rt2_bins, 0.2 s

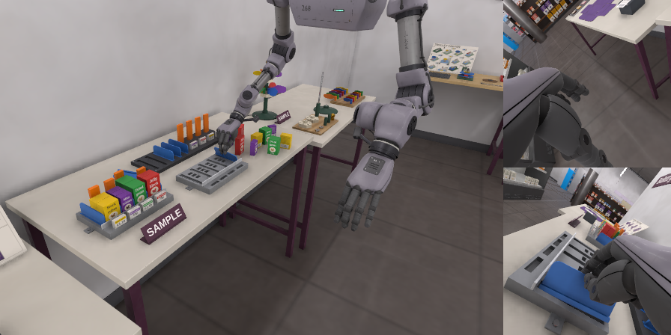R 239 -284 62, 30 13 -95, 94 15 32, 0, tips 18 63 114, 23 75 127, 5 70 129, -12 43 55, -28 40 51. L 492 389 223, 0 0 -100, -100 0 0, 96, tips 15 12 123, 26 -105 124, 5 -106 125, -16 -106 122, -40 -102 103. Base. Camera 1128 608 660, -67 -57 -47, -66 75 4

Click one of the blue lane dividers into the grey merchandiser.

0 127 128 128 128 124 128 255 128 128 128 128 128 128 128 128 128 128 128 128 128 128 128 128 128 128 128 128 128 0 128 128 128 128 128 128 128 128 128 128 128 128 128 128 128 128 128 128
